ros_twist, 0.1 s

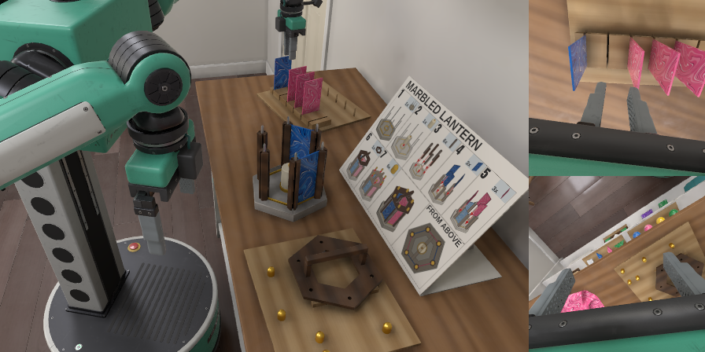R 400 -416 323, 0 0 -100, 0 100 0, 110. L 443 478 179, 1 0 -100, 52 -86 1, 27. Base. Camera 599 -825 740, -14 77 -63, 98 18 1

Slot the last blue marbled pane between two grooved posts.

right_twist: {linear: {x: 0.000, y: 0.000, z: 0.000}, angular: {x: 0.00, y: 0.00, z: 0.00}}
right_gripper: {position: 0.110}
left_twist: {linear: {x: -0.087, y: 0.171, z: -0.022}, angular: {x: 0.06, y: 0.00, z: 0.35}}
left_gripper: {position: 0.027}
cmd_vel: {linear: {x: 0.000, y: 0.000}, angular: {z: 0.00}}
